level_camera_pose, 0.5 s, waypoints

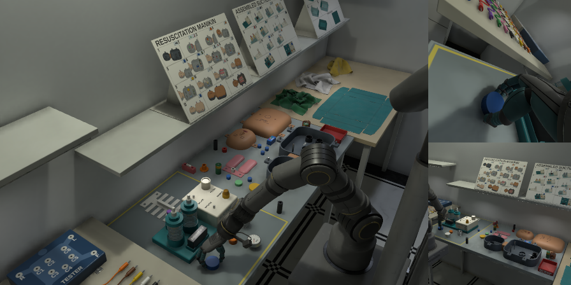R -13 1002 818, 0 100 0, -97 0 -25, 42, tips 12 9 105, 20 63 106, 5 63 106. Base. Camera 1018, 0 55 84, 100 0 0
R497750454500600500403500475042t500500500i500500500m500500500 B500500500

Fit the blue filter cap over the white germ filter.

R497750454500600500403500475025t501518498i499491499m500492498
